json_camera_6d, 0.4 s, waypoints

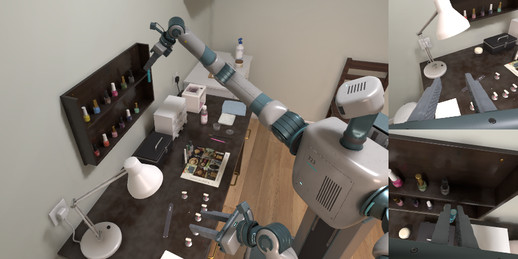R -228 -306 1314, -59 50 63, 33 -56 76, 12. L 16 293 860, -71 6 70, 58 -51 63, 51. Camera 1094, 0 -79 -62
{"right": {"position": [-0.228, -0.306, 1.314], "rotation": [-0.737, -0.656, -0.164, 0.334, -0.564, 0.755], "gripper": 0.012}, "left": {"position": [0.016, 0.293, 0.860], "rotation": [-0.396, -0.859, -0.324, 0.583, -0.508, 0.634], "gripper": 0.051}}

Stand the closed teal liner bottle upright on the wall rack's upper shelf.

{"right": {"position": [-0.241, -0.349, 1.344], "rotation": [-0.720, -0.687, -0.097, 0.431, -0.553, 0.713], "gripper": 0.007}, "left": {"position": [0.016, 0.293, 0.860], "rotation": [-0.396, -0.859, -0.324, 0.583, -0.508, 0.634], "gripper": 0.051}}
